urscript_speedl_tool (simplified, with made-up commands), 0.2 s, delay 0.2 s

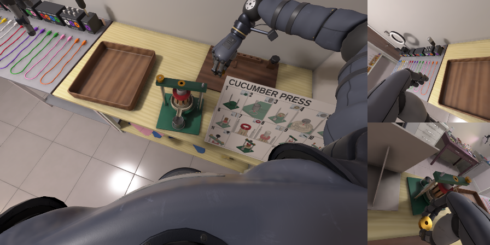R 158 492 453, 0 100 0, -77 0 -64, 21, tips 14 27 125, 25 63 126, 7 63 125, -10 43 56, -22 42 51. L -368 223 375, 0 100 1, 46 0 -89, 96, tips 15 12 123, 21 -106 124, 4 -106 125, -13 -107 122, -28 -104 102. Base. Head -12 66. Camera 653, 0 91 41, 100 0 0

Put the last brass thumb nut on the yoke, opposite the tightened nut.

right: speedl(in_tool([-0.104, 0.164, -0.087, 0.01, 0.00, -0.71]), a=5)
right: rq_move(239)
right: set_thumb([0.000, 0.000, 0.000])
right: set_index([0.000, 0.000, 0.000])
right: set_middle([0.000, 0.000, 0.000])
right: set_ring([0.000, 0.000, 0.000])
right: set_little([0.000, 0.000, 0.000])
left: speedl(in_tool([0.000, 0.000, 0.000, 0.00, 0.00, 0.00]), a=5)
left: rq_move(0)
left: set_thumb([0.000, 0.000, 0.000])
left: set_index([0.000, 0.000, 0.000])
left: set_middle([0.000, 0.000, 0.000])
left: set_ring([0.000, 0.000, 0.000])
left: set_little([0.000, 0.000, 0.000])
set_base([0.000, 0.000, 0.00])
set_head([0.00, 0.00])
